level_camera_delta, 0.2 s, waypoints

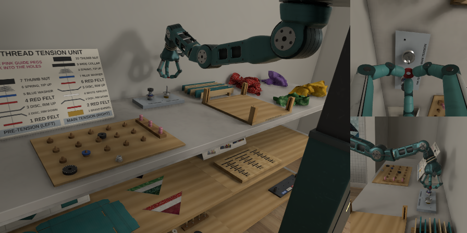R -10 306 1275, 0 100 0, 20 0 -98, 18, tips 0 -18 136, 15 9 136, -15 9 136. Base. Camera 431, 3 37 93, 100 -9 0

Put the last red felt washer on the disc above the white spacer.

R499500499500500500485t500502499i497498498m503497498 B500500500
